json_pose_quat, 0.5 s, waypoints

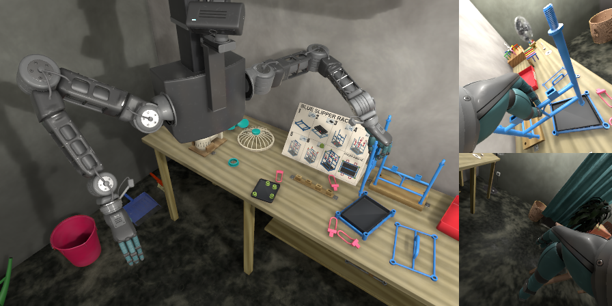R 288 -446 250, 0 0 -100, 100 0 0, 96, tips 15 -12 123, 21 106 124, 4 106 125, -13 107 122. L 469 506 293, 0 1 -100, -94 -34 0, 5, tips 15 -38 125, 21 -59 126, 4 -58 125, -10 -40 66. Base. Camera 945 -468 1078, -66 40 -63, 54 84 -3
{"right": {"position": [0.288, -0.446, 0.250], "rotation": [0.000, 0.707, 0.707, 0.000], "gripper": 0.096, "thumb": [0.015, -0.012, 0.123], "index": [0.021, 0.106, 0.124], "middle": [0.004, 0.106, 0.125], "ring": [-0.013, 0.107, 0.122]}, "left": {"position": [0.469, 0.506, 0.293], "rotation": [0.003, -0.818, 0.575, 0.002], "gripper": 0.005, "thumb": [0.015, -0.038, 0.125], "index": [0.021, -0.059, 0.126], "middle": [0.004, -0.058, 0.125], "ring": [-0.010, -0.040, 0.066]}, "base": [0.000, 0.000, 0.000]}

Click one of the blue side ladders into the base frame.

{"left": {"position": [0.462, 0.469, 0.192], "rotation": [0.004, -0.731, 0.682, 0.000], "gripper": 0.000, "thumb": [0.014, -0.053, 0.120], "index": [0.021, -0.052, 0.123], "middle": [0.005, -0.050, 0.122]}}
